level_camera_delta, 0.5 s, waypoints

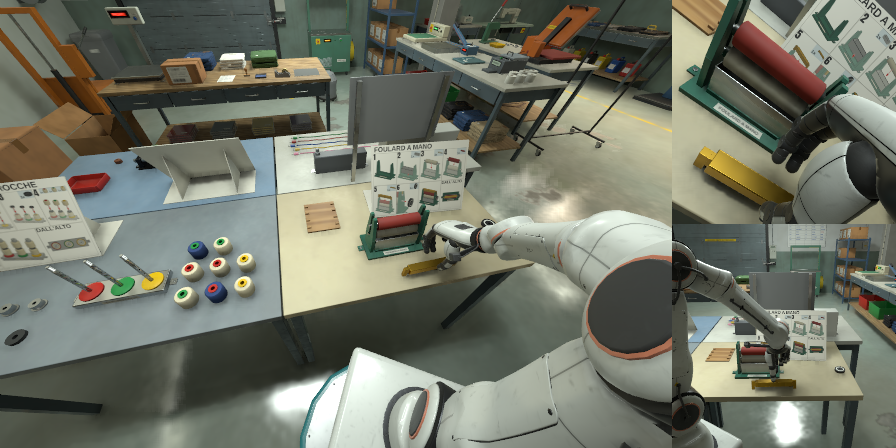R 338 637 425, 0 100 0, -22 0 98, 48, tips 21 32 177, 34 101 178, 9 101 178, -14 57 94, -31 56 85. Base. Camera 1542, 0 74 67, 100 0 0

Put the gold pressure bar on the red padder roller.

R499538499500501500499t500500500i500500500m500500500l501500499 B500499500
